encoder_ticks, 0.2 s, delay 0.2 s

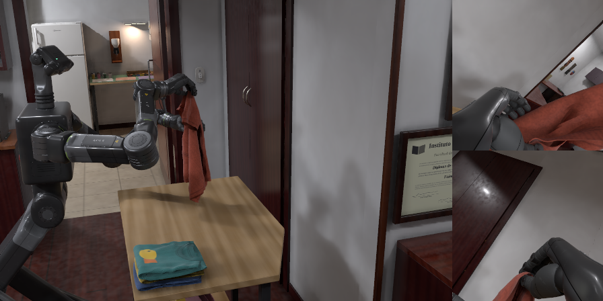R joints 89 32 -61 115 27 -62 65, 539 -2 508, 68 40 -61, 58 21 79, 0, tips 15 41 124, 21 52 126, 4 48 126, -12 46 122, -28 48 109. L joints 40 23 -19 106 61 -51 69, 551 45 350, 8 -98 -18, -100 -8 0, 58, tips 15 -10 125, 21 -83 125, 4 -83 126, -13 -84 121, -28 -85 109. Torso joints 309. Base. Camera 208 -1812 834, 24 92 -30, 97 -26 -3
3064,2412,1359,3355,2350,1338,2782,0,15,41,124,21,52,126,4,48,126,-12,46,122,-28,48,109,2502,2310,1829,3252,2746,1462,2829,58,15,-10,125,21,-83,125,4,-83,126,-13,-84,121,-28,-85,109,309,0,0,2048

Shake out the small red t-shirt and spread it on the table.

3064,2412,1359,3355,2351,1338,2782,0,20,80,101,19,28,114,5,35,119,-12,46,122,-28,48,109,2491,2329,1842,3249,2776,1466,2806,58,15,-10,124,21,-83,125,4,-83,126,-13,-84,121,-28,-85,109,309,0,0,2048
